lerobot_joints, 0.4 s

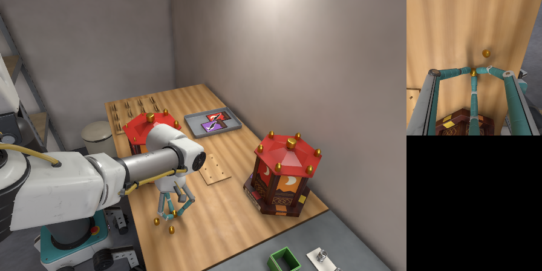R joints 69 80 -97 102 -100 64 54, 385 -419 16, 0 0 -100, -87 50 0, 13, tips 0 -16 199, 10 6 199, -10 6 199. Torso joints 440. Camera 254 -837 674, 38 68 -63, 88 -48 1
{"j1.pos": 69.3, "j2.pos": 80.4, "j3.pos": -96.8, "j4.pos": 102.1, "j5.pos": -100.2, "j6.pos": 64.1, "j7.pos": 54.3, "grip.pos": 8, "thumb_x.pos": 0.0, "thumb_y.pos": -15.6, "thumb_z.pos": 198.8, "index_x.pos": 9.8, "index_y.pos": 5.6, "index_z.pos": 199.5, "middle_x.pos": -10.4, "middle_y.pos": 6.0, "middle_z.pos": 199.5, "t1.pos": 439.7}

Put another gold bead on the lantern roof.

{"j1.pos": 71.4, "j2.pos": 82.3, "j3.pos": -94.8, "j4.pos": 105.0, "j5.pos": -99.2, "j6.pos": 68.1, "j7.pos": 54.6, "grip.pos": 0, "thumb_x.pos": 0.0, "thumb_y.pos": -7.5, "thumb_z.pos": 196.6, "index_x.pos": -0.5, "index_y.pos": 0.0, "index_z.pos": 195.4, "middle_x.pos": 0.0, "middle_y.pos": 0.3, "middle_z.pos": 195.4, "t1.pos": 439.7}
